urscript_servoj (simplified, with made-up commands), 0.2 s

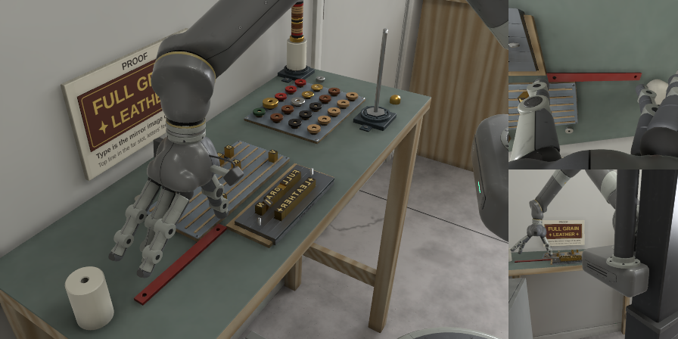R joints -8 37 17 93 -20 53 -59, 628 238 58, 5 13 -99, 34 93 14, 152, tips 0 -93 176, 30 124 157, 0 91 178, -30 124 157. Torso joints 803. Base. Camera 333 833 631, 23 -79 -57, -97 -26 -3
servoj([-0.1314, 0.6543, 0.2975, 1.6279, -0.3508, 0.9193, -1.0236])
rq_move(0)
set_thumb([0.000, -0.093, 0.176])
set_index([0.030, 0.124, 0.157])
set_middle([0.000, 0.091, 0.178])
set_ring([-0.030, 0.124, 0.157])
set_torso([0.803])
set_base([0.000, 0.000, 0.0000])

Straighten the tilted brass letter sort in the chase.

servoj([-0.1224, 0.6206, 0.3041, 1.6210, -0.3551, 0.9675, -1.0455])
set_base([0.000, 0.000, 0.0002])
